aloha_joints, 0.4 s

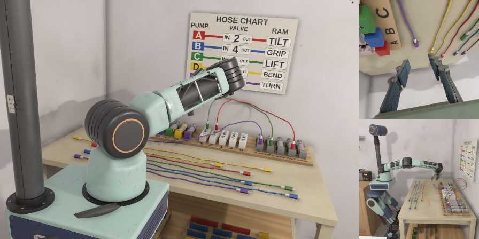R joints -144 -74 -112 70 -20 70 89, 604 149 891, -16 70 -70, -97 -24 -2, 50. Torso joints 297. Camera -521 -281 1295, 92 24 -31, 28 -96 7
[-2.512, -1.297, -1.947, 1.222, -0.343, 1.213, 1.552, 0.36, 0.297]

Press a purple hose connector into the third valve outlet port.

[-2.532, -1.338, -2.010, 1.248, -0.295, 1.122, 1.526, 0.36, 0.296]
